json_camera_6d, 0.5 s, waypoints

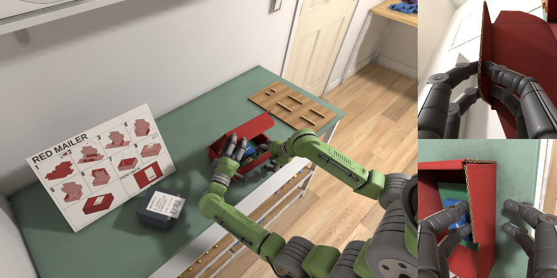R 229 77 1088, -31 25 92, 50 86 -7, 44, tips 18 -30 146, 18 30 147, -18 30 146, -18 -30 147. L 102 -1 966, 37 -85 38, -30 27 91, 0, tips 18 0 145, 18 -12 146, -18 -4 145, -18 9 145. Base. Camera 1703, 0 -68 -73
{"right": {"position": [0.229, 0.077, 1.088], "rotation": [0.811, -0.434, 0.393, 0.497, 0.865, -0.070], "gripper": 0.044, "thumb": [0.018, -0.030, 0.146], "index": [0.018, 0.030, 0.147], "middle": [-0.018, 0.030, 0.146], "ring": [-0.018, -0.030, 0.147]}, "left": {"position": [0.102, -0.001, 0.966], "rotation": [0.876, 0.455, 0.157, -0.304, 0.271, 0.913], "gripper": 0.000, "thumb": [0.018, 0.000, 0.145], "index": [0.018, -0.012, 0.146], "middle": [-0.018, -0.004, 0.145], "ring": [-0.018, 0.009, 0.145]}, "base": [0.000, 0.000, 0.000]}

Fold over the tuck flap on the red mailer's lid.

{"right": {"position": [0.248, 0.099, 1.072], "rotation": [0.810, -0.429, 0.399, 0.512, 0.850, -0.126], "gripper": 0.044, "thumb": [0.018, -0.030, 0.146], "index": [0.018, 0.030, 0.147], "middle": [-0.018, 0.030, 0.147], "ring": [-0.018, -0.030, 0.147]}, "left": {"position": [0.103, -0.002, 0.965], "rotation": [0.874, 0.457, 0.163, -0.309, 0.266, 0.913], "gripper": 0.000, "thumb": [0.018, -0.024, 0.128], "index": [0.019, 0.027, 0.119], "middle": [-0.017, 0.030, 0.120], "ring": [-0.017, -0.027, 0.121]}, "base": [0.000, 0.000, 0.000]}
